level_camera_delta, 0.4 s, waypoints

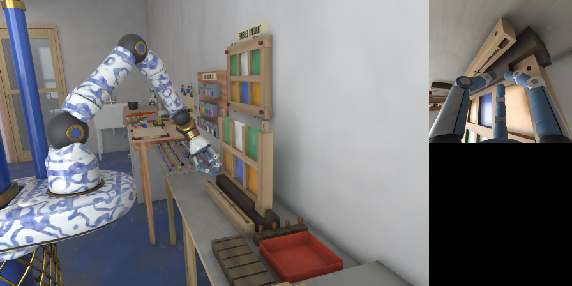R -17 363 1104, 50 82 -27, 82 -34 46, 18, tips 0 -17 147, 15 9 146, -15 9 146. Base. Camera 1263, -1 22 97, 100 4 0

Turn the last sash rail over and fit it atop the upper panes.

R498524506500500499501i500500500m500500500 B500500500
